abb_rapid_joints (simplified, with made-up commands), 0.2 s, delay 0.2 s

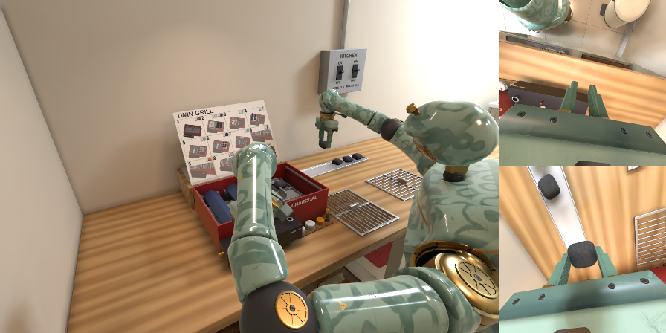R joints 117 55 -79 62 142 -144 6, 584 -484 168, 1 -1 -100, -84 54 -1, 46. L joints 127 55 -87 109 158 -132 77, 478 264 180, 0 -1 -100, 48 88 -1, 21. Torso joints 192. Base. Camera 211 653 606, 53 -73 -43, -82 -57 -4
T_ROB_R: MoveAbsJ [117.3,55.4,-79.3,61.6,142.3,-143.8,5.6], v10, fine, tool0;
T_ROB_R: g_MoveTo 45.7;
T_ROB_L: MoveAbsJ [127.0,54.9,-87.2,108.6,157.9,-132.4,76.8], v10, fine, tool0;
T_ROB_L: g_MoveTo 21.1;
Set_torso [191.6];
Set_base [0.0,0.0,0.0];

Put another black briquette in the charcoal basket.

T_ROB_R: MoveAbsJ [119.1,48.8,-83.9,74.0,147.0,-138.1,20.6], v400, fine, tool0;
T_ROB_R: g_MoveTo 35.9;
Set_base [0.0,-0.1,0.0];
